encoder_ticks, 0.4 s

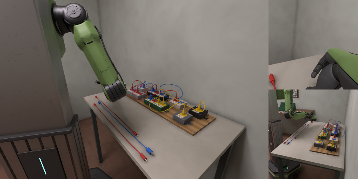R joints -27 23 113 -28 55, 405 -246 867, 41 29 -86, 86 -44 26, 13, tips 15 27 124, 16 66 125, 6 44 74, -10 40 66. Torso joints 806. Base. Camera -583 -299 1258, 92 -16 -36, -18 -98 -2
1737,2309,3337,1725,2672,13,15,27,124,16,66,125,6,44,74,-10,40,66,806,0,0,2048

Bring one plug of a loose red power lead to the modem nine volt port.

1779,2222,3395,1622,2676,13,15,27,125,15,67,125,6,44,74,-10,40,65,806,0,0,2048
